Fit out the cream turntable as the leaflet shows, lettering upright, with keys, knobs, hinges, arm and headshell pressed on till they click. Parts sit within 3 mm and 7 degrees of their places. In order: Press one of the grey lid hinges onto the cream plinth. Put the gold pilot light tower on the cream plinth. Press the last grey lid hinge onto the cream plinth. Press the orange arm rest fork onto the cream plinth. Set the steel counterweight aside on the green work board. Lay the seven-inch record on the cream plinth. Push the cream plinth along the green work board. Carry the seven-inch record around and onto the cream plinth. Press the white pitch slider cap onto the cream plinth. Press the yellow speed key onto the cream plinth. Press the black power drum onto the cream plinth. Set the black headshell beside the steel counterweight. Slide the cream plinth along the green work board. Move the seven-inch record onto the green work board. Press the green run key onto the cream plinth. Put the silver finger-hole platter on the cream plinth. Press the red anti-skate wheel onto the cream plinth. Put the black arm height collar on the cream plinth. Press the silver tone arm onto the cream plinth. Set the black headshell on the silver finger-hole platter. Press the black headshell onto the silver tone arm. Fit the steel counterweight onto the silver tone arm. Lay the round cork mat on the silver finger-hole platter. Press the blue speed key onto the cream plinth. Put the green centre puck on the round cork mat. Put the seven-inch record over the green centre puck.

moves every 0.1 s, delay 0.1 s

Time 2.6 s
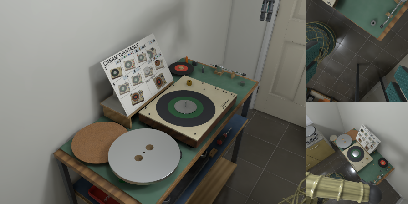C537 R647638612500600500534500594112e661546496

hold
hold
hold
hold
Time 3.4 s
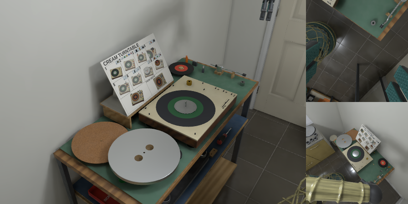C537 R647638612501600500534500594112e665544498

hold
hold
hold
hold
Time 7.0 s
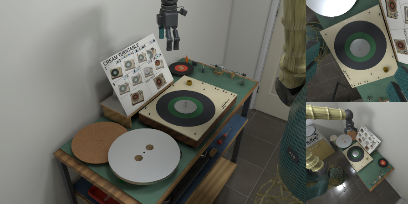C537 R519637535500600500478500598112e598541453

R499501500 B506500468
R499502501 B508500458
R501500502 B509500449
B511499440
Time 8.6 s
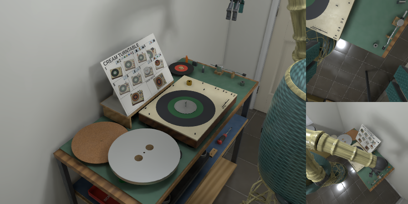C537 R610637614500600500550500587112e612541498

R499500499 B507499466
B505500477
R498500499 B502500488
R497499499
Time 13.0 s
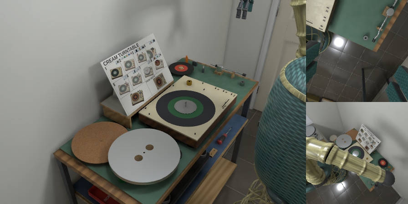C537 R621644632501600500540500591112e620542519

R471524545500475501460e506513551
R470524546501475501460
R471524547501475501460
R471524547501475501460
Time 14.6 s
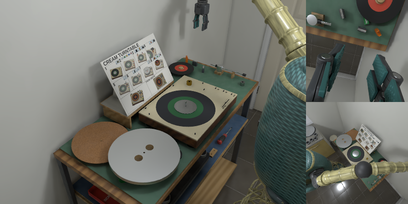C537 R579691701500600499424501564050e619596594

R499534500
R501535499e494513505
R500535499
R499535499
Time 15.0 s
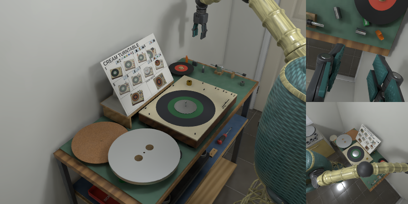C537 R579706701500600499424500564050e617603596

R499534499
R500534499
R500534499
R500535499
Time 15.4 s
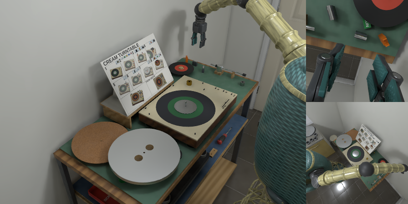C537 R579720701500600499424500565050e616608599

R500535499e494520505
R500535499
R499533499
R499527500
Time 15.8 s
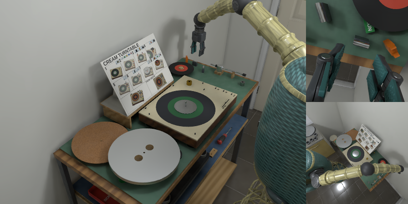C537 R579735701500600499424500564050e614617602

R501521499
R500511499
hold
hold
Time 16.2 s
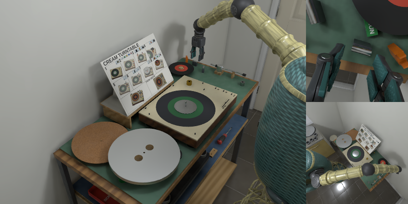C537 R579743702500600500424500565050e613624604

R500498499
hold
hold
hold
R500498498
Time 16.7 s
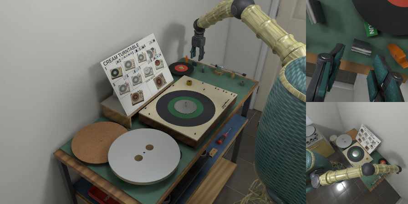C537 R579743702500600500424500565050e613623604

hold
hold
hold
R497508501500499500500
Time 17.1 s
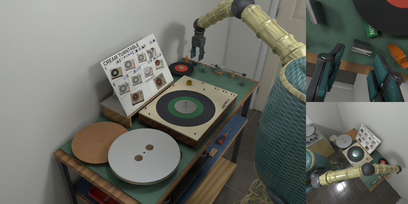C537 R579743701500600500424500565050e613623603

R495517502
R496521501
R499518501
R500509499501500500500
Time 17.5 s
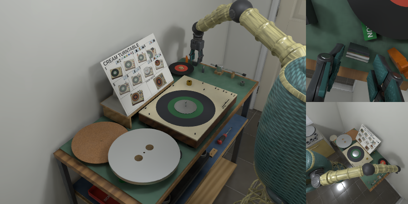C537 R578751702500600499423500564050e612630605

hold
R499498499
hold
hold
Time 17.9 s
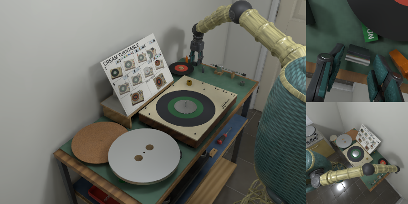C537 R578751702500600500423500564050e612630605

hold
R500499499500500500460
R500498499500500500460
R500499499500500500460
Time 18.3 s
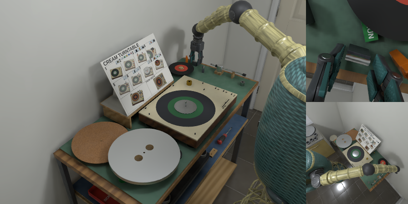C537 R578751702500600500423500564042e612630605

R500499499500500500467
hold
hold
R500492499
R500478499
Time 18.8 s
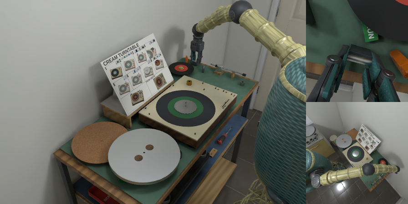C537 R578751702500600500423500564033e612630605

R496467490500503500500e495472489
R489464474500510500500
R482469459500517499500
R479477450500521499500
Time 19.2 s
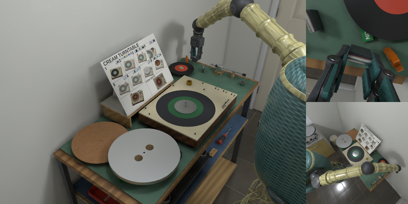C537 R576740697499600500427499569033e610618600

R477483446499523499500
R478486445499524499500e470467460
R477487445499524499500e469470457
R477486444499524500500e470473456
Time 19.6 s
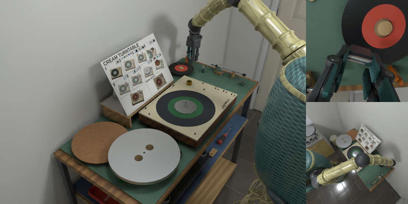C537 R566732675500600501454499589033e600601585

R477485444499524500500e472475455
R477486445499524499500e473478454
R477487446499524499500e473481452
R476487445499523500500e474483450
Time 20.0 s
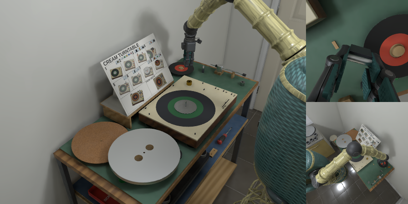C537 R555725649500600500493500600033e584588560

R476486445500523500500
R477486444499524500500
R477486445499524500500
R477487446499523499500e489487453
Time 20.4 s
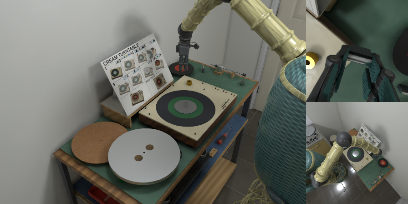C537 R546720628500600501524499597033e577582543

R478490448499522499500e501483467
R481494454499521500500e508482481
R486503466499516500500e509488496
R491516481499508500500e504499508
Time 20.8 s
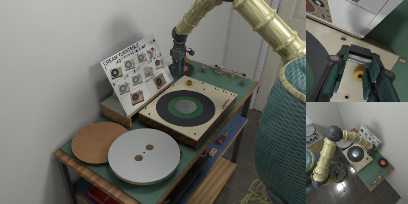C537 R537716606500600501555499584033e575576527

R496523493e499508513
R499524499e495511512
R500517500
R500508499
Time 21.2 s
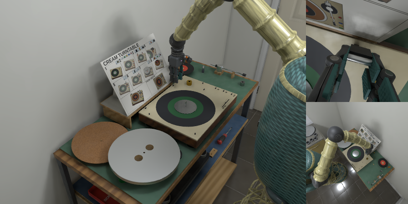C537 R534724602501600500560500580033e575578530

hold
hold
hold
R500500497502500502500
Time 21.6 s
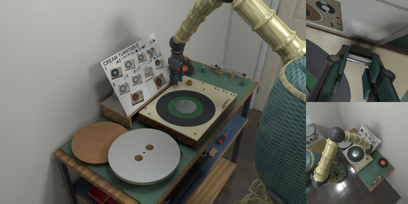C537 R534726601500600500560500580033e574579531

R499500494503500503500
R499500494
R500501498501500501500
R500504500
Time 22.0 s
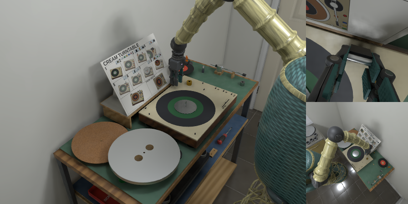C537 R534727599498600503560499580033e575577530

R500506501
R500506500
R500505499
hold
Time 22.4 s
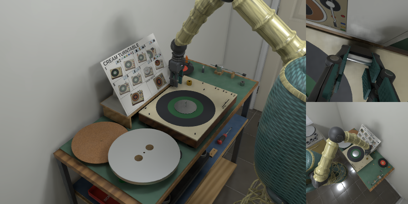C537 R534729600497600503560499580033e575578531

R500501500
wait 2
R500501499
R500502499
R500507500
R500512500
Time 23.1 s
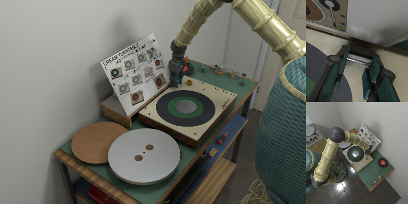C537 R534730600497600503560499580033e574579532

R500512500
R500512500
hold
hold
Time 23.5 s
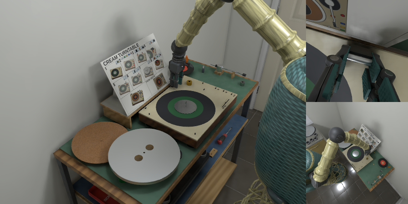C537 R534730600496600504560499580033e575579533

R500514500
R500516500
R500516500
hold
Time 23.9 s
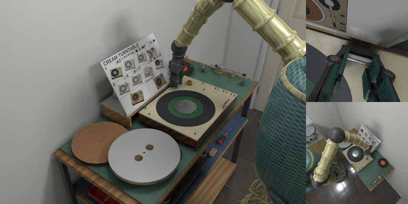C537 R534730600496600504560499580033e575579533

hold
R500510500
R500504500499500498526
R500503500
hold
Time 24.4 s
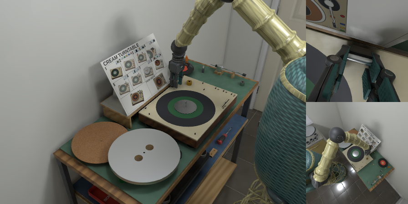C537 R534730600497600503560499580034e575579532

hold
R501496499
R500486499
R501473500500498501500e509485490
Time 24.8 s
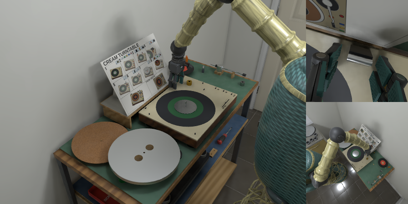C537 R534731600497600503560499580059e574579532

R506466503499491503500
R512466507498482505500
R517473512496473507500
R520481513496467508472
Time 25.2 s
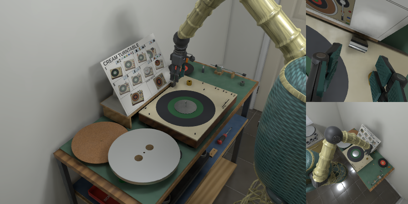C537 R536718601493600501549502587059e584570534

R521484513497465510500
R520484512499466511500
R521483512500466512500e570496551
R520484513501466513500e571502548
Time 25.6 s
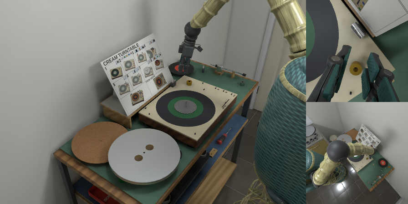C537 R545710607481598491499509600031e613562557

R516489515502466514500e568511548
R510495515502469513500
R496507518501481508500
R481519521500493503500
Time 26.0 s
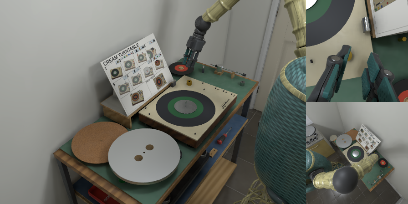C537 R552705614468593480447500585031e642569580

R472526521
R471528520
R473527519
R474527520
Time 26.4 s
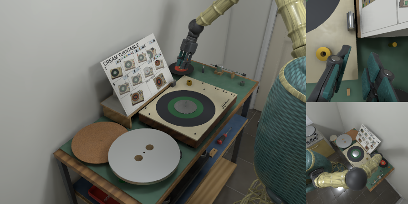C537 R542715622468593479445500583031e635578587

R472528519
R471528519
R471527519e471532509
R472527519e471533507
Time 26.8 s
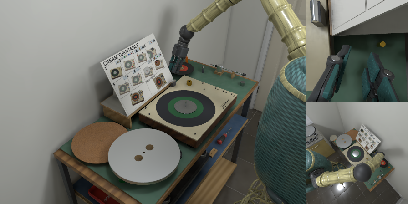C537 R531727631468593479445500583031e623592593

R473527516
R474526512
R478520502
R484513491
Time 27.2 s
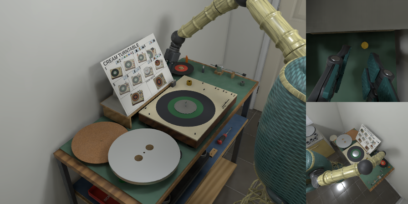C537 R520739639469593479445500583031e612607596

R492505490
R497501495
hold
hold
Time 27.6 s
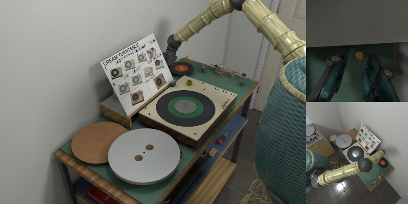C537 R516742636468593479445500584031e608610595

hold
hold
R500508502
R500518505501500500500
